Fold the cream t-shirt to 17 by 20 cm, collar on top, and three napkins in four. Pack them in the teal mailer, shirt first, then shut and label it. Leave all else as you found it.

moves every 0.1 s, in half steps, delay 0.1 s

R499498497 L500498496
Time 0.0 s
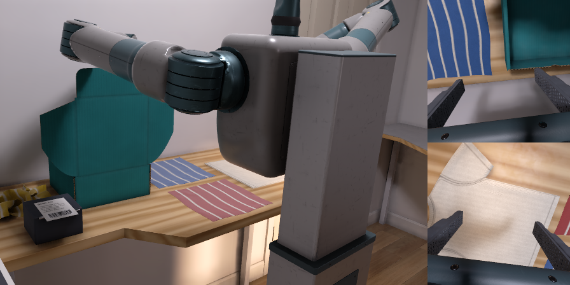C516 R568598628500600500425500434128e639486611 L425589612500600500425500434128e414516527

R499492497 L500492496
R501478498e497482503 L499478497e505484504
R502458496e497464503 L499460497e505466504
R502444496e497448503 L502444496e504450506
R500438496e497442503 L502440496e504446506
R500444496e493444506 L502444496e504450506
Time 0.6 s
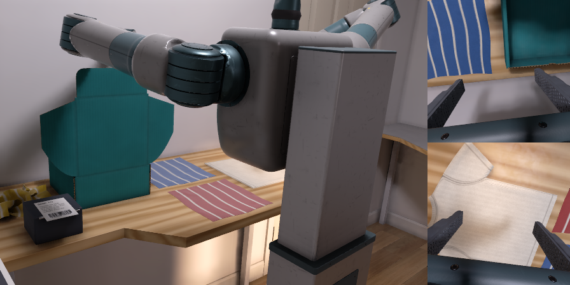C516 R568593628500600500425500434128e639481611 L425583612500600500425500434128e414511527

R499458497e493458506 L499458497e504462506
hold
R501490498
hold
hold
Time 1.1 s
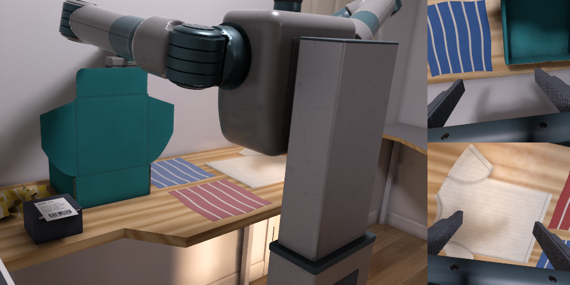C516 R568585628500600499425500434128e639474612 L425576612500600500425500434128e414503527

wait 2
L500498496
hold
R498498495 B500499500
R496498494 B500498500
R494498493 B499496500
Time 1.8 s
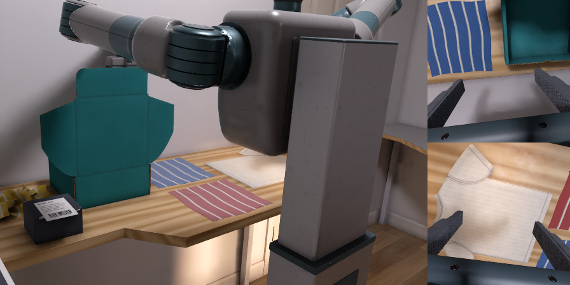C516 R568585628500600500425500434128e639474612 L425576612500600500425500434128e414503527

R492496492 B499495500
R490496489 B499495500
R488496488 B499495500
R484498486 B499493500
R482498486 B499492500
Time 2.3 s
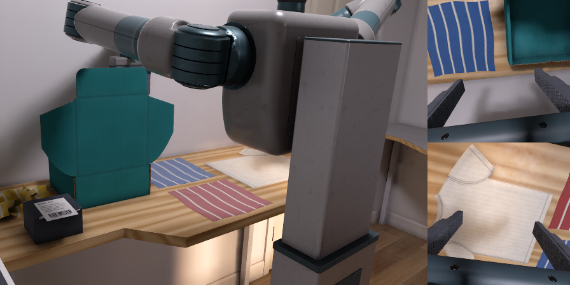C516 R568585628500600500424500434128e639473614 L428576613500600500425500434128e417503528

R482498486 B499491500
R481498483 B499491500
R478498481 B499490500
R476498480 B498489500
R474498480 B498488500
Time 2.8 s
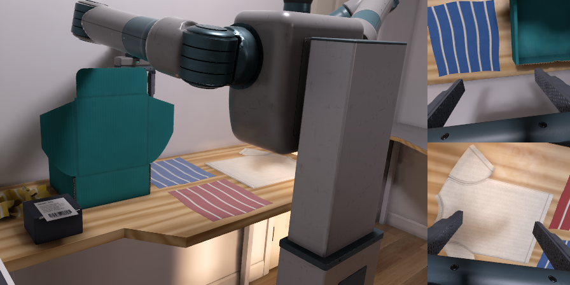C516 R568585628500600500424500434128e639471618 L432576616500600500425500434128e421503531

R474496480 B498488500
R472498479 B499487500
R469498477 B498486500
R467498476 B498486500
R468498475 B498485500
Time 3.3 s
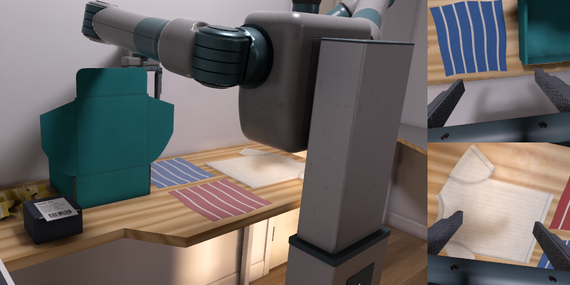C516 R569585629500600500425500434128e638469625 L438576620500600500425500434128e426503535

R466496474 B498485500
R466498474 B498484500
R464498473 B498484500
R464498473 B498484500
R462498472 B498484500
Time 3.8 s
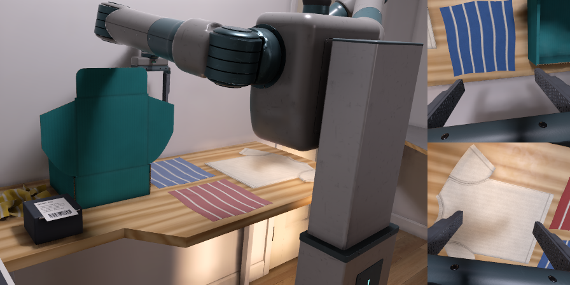C516 R569585629500600500425500434128e636465632 L445576625500600500425500434128e433503540

R460498471 B497483500
R460498471 B497483500
R463498470 B498483500
R463496470 B498482500
R460498471 B498482500
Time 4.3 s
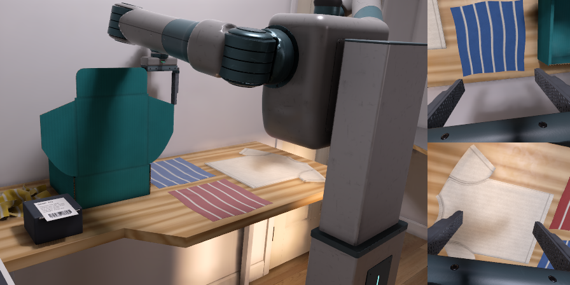C516 R569585629500600500424500434128e633462639 L453576630500600500425500434128e441503545

R460498471 B498483500
R461498469 B498483500
R461498469 B497483500
R460498471 B497483501
R462498472 B498484500
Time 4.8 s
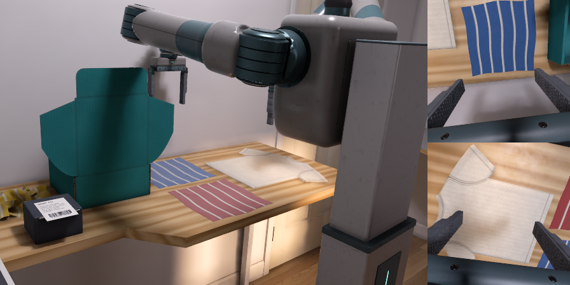C516 R569585629500600500425500434128e629460645 L460576635500600500425500434128e449503550

R462498472 B498484500
R464498473 B498484500
R464498473 B498484500
R466498474 B498485500
R468498475 B498486500
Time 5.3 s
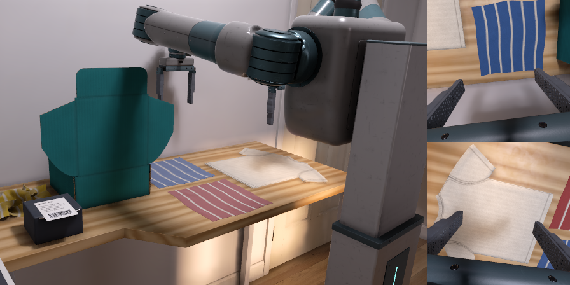C516 R568585629500600500424500434128e626458650 L468576640500600500425500434128e456503555

R468498475 B498486500
R469498477e463508505 B498486500
R470498478e471518511 B498487500
R474500480e478526514 B498488500
R474500480e480528515 B498489500
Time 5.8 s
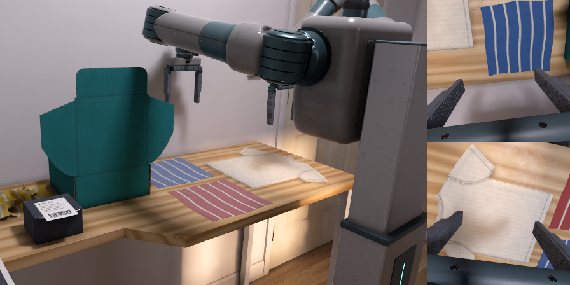C516 R568585628500600500425500434128e624458654 L474576644500600500425500434128e463503559

R474498480e483528514 B499489500
R476498480e483528514 B499490500
R477498483e485526513 B499491500
R481498485e485526513 B499492500
R482498486e488524512 B499493500
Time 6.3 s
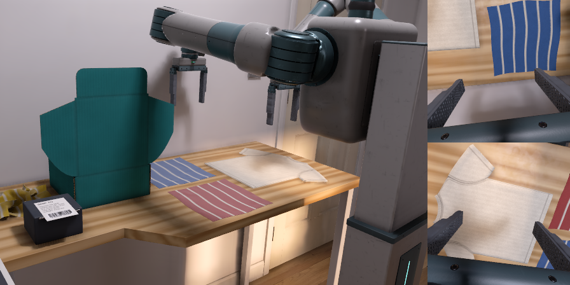C516 R568585628500600500425500434128e625463659 L479576647500600500425500434128e467503562

R484498486e488522512 B499494500
R486498487e490520509 B499494500
R488498488e491518509 B499495500
R491500490e492516508 B499496500
Re495514506 B500497500
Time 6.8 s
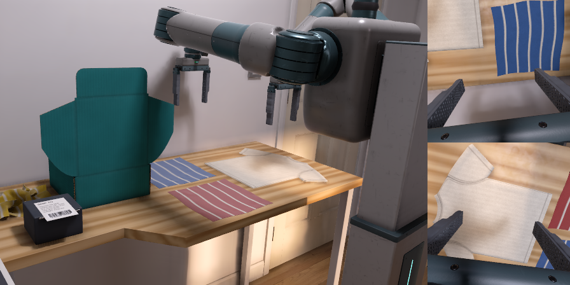C516 R568585628500600500425500434128e626467663 L481576648500600500425500434128e470503564

R494498493
hold
hold
hold
hold
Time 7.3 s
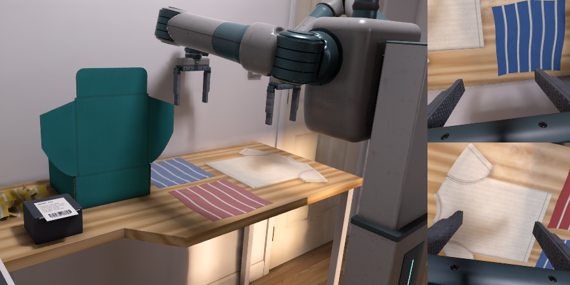C516 R567585628500600500425500434128e626468664 L481576649500600500425500434128e471503564

hold
hold
B499495500
B497482500
B494467500
B492455500
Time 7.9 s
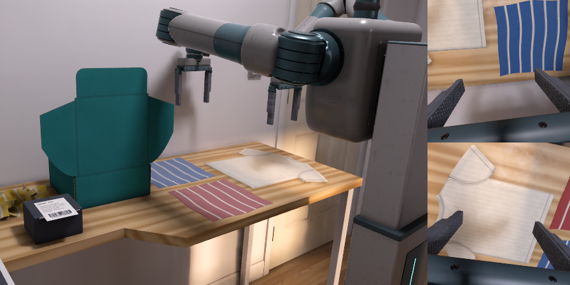C516 R570585630501600500425501434128e629468666 L484576650501600500425501434128e473503566

B491448500
B491446500
B491451500
B493462500
B496477500
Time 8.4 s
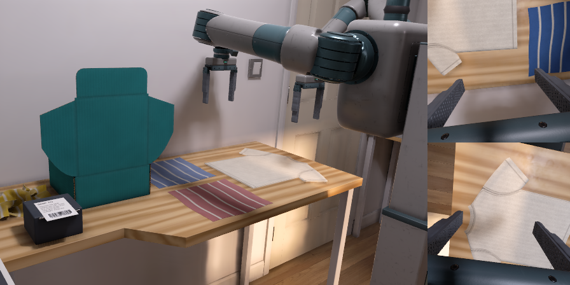C516 R596585645500600499425499434128e652468680 L510576666499600499425499434128e496503580

hold
hold
hold
hold
hold
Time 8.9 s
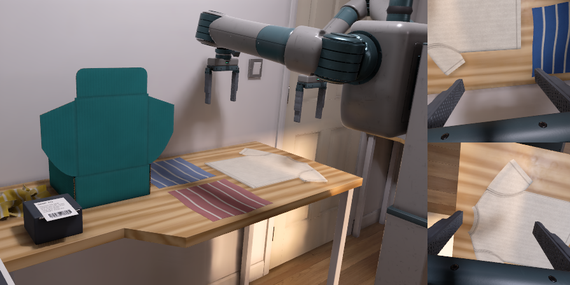C516 R597585646500600500425500434128e656468682 L511576666500600500425500434128e501503582

hold
hold
hold
hold
hold
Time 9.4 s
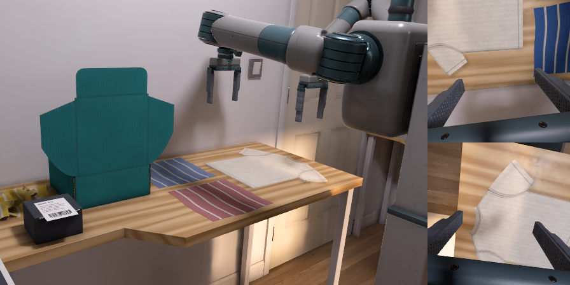C516 R598585647500600500425500434128e657468683 L512576668500600500425500434128e502503583

hold
hold
hold
hold
R500498500
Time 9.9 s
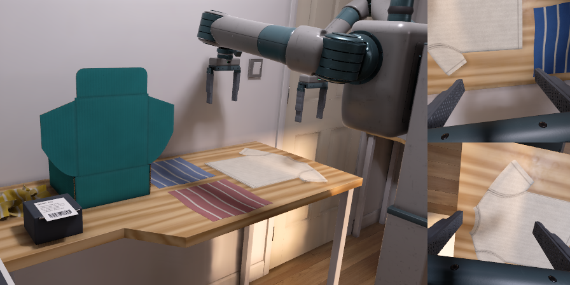C516 R598585646500600500425500434128e657468683 L512576667500600500425500434128e501503583

R501496503500502500500
R503494508500506500500
R508490512499508502500
R510488517501510503500
R510486522500512504500
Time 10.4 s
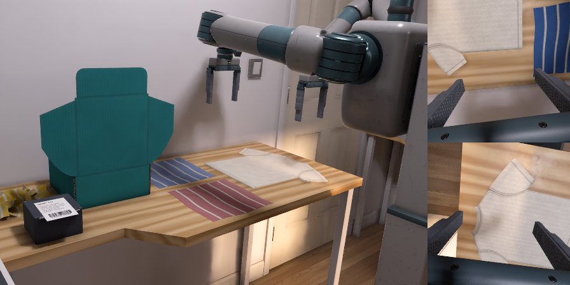C516 R598584648500600499423499437128e658468683 L512576667500600500425500434128e501503583

R513486525500514504500e538494499
R513484530498518504500e544494500
R516482533498520504500e549494498
R519478537498522505500e558498497
R520478538497522507500e564500498
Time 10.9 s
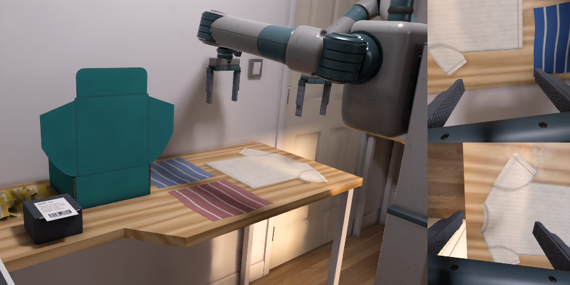C516 R601581654497600499416496446128e667467683 L512576667500600500425500434128e501503583

R524476539497524507500e570502496
R526476540494526508500e572504495
R527474543494528508500e578506493
R527474543493530510500e583510491
R530474542492532512500e588516489
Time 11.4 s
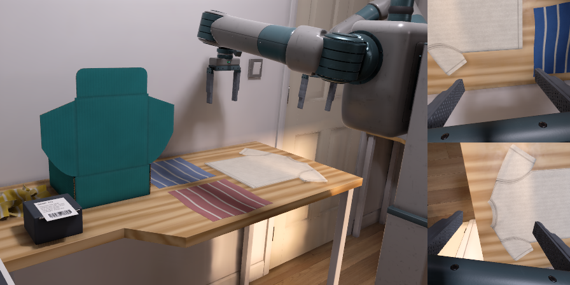C516 R606577663490599496408489462128e683467682 L512576667500600500425500434128e501503583

R530474540492532514500e592520486
R533474539489534515500e594526485
R533474539488534517500e596532481
R532476536486536518500e597538480
R531478534484534521500e596546477
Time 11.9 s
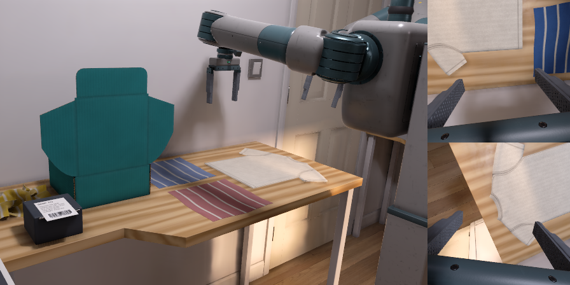C516 R612572672478597492404477485128e703471678 L512576667500600500425500434128e501503583

R527480532481534522500e596554477
R526482529480534524500e592562475
R524484526478534525500e588570474
R519486522477534527500e585580472
R514488517474532528500e580590472
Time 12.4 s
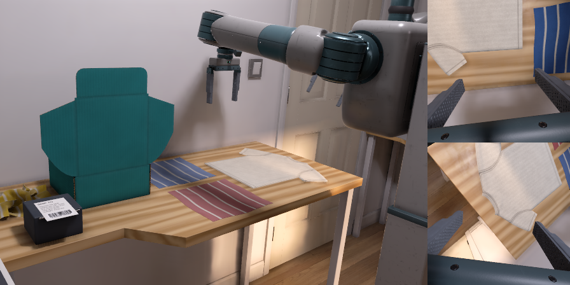C516 R618569679460591486409462513128e724483673 L512576667500600500425500434128e501503583

R509490515473532532500e575598470
R505492513472530533500e566606470
R499496513470530533500e560610470
R495500511468528532500e545616472
R490506513466528531500e534620473
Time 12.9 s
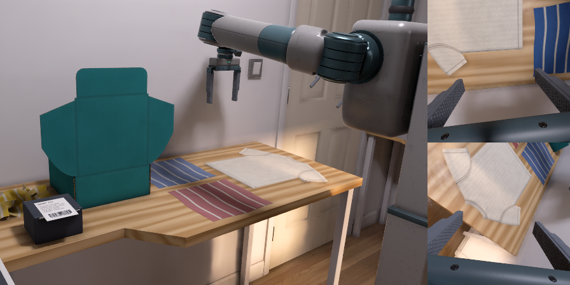C516 R619567683438576481425448541128e740504666 L512576667500600500425500434128e501503583

R486516516465526530500e518626480
R483526519465524524500e507622484
R479538517466522518500e493616490
R477546518466520511500e478606499
R471554516469518506500e467604505
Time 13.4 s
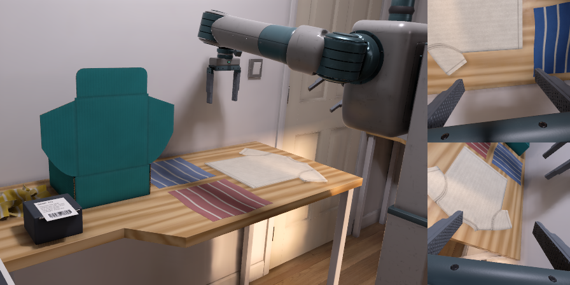C516 R616572687422558477443450565128e744529662 L512576667500600500425500434128e501503583

R465560515470514500500e458596512
R458564510471512496500e449590517
R451564507472508494500e439582523
R445562502473506492500e433572527
R438562496474504489500e425566530
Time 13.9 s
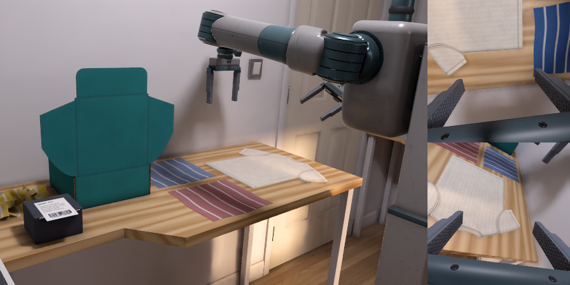C516 R608585690420553472450466579128e736547664 L512576667500600500425500434128e501503583

R432558491477502488500e417560533
R426556484478500486500e412552535
R420550482481498485500e406544539
R418546479481496483500e402534542
R417542476484494482500e398526542
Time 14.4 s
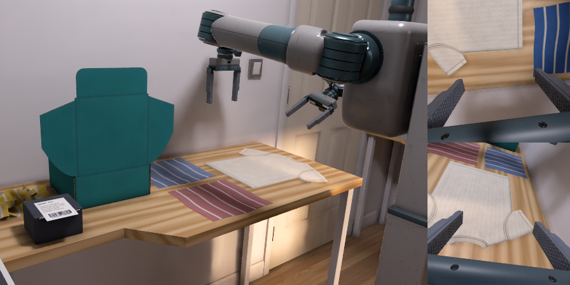C516 R594597688425555463447484584128e721559670 L512576667500600500425500434128e501503583

R417538476487494479500e396516541
R417532474492492479500e394508540
R419528475495492478500e393500540
R423524477497492477500e393490540
R426520480500492476500e393482538
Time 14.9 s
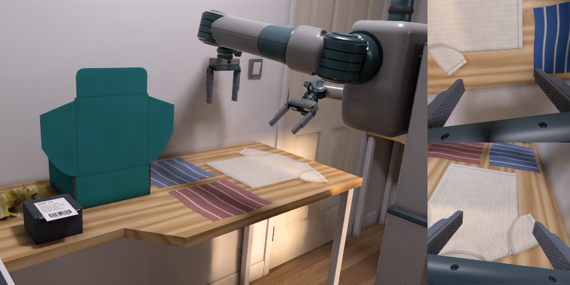C516 R577605684435561454442500581128e700562679 L512576667500600500425500434128e501503583

R431516482502492475500e392474537
R434514486505494474500e393468533
R439510490508494473500e397462530
R446506493510494474500e398458527
R452504500512494473500e402454524
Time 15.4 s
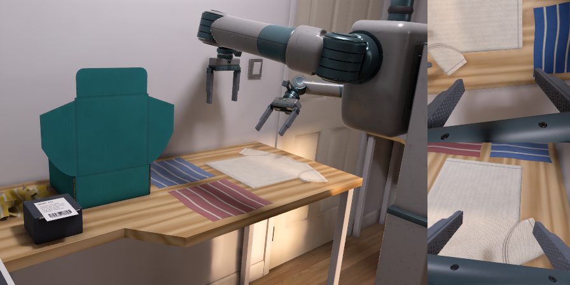C516 R563608681450572452438509578128e680557686 L512576667500600500425500434128e501503583

R456502505515496472500e403450520
R461500509519496473500e405448517
R466498513520496474500e411444513
R470496517522496475500e413444509
R475494522522498475500e416444506
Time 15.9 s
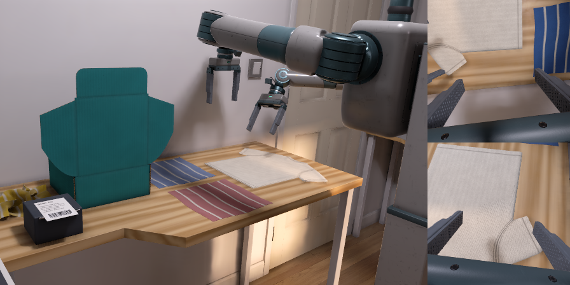C516 R555609683466585459438513577128e662547690 L512576667500600500425500434128e501503583

R478490525524498476500e420442504
R482486529526498476500e423444501
R485482533526498476500e429444497
R487480534525500478500e433450494
R489478535524500480500e435448493
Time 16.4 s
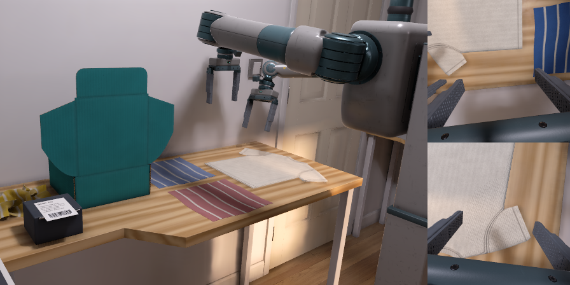C516 R551607689482595473438510578128e648535691 L512576667500600500425500434128e501503583

R493476536525502483500
R493474534524502485500
R496474533522502486500e454462490
R496476529519502487500e457464489
R497476527518500488500e461466489
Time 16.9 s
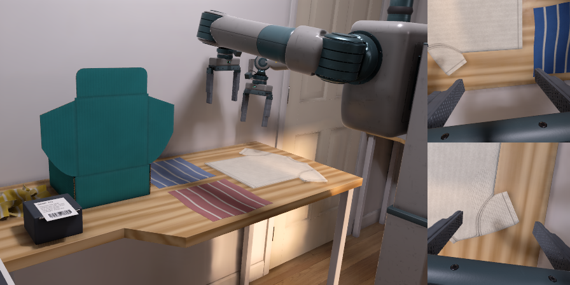C516 R549603697493599489440505580128e638525690 L512576667500600500425500434128e501503583

R498478523516500489500e467472490
R500478520512502492500e473480492
R500484515511502494500e473484492
R500486511
R499490506505500498500
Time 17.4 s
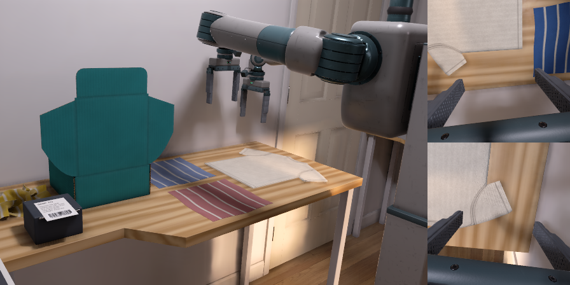C516 R548599701499600498441501581128e633519689 L512576667500600500425500434128e501503582

hold
hold
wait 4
R502496496
R502494495
hold
